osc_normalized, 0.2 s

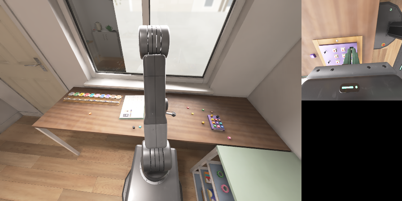R 352 -21 55, 0 0 -100, -100 0 0, 3. Base. Camera -88 8 739, 71 7 -70, 10 -100 0

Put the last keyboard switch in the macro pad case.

[-0.001, 0.000, -0.057, 0.000, 0.000, 0.000, 1.00, 0.000, 0.000, 0.000]
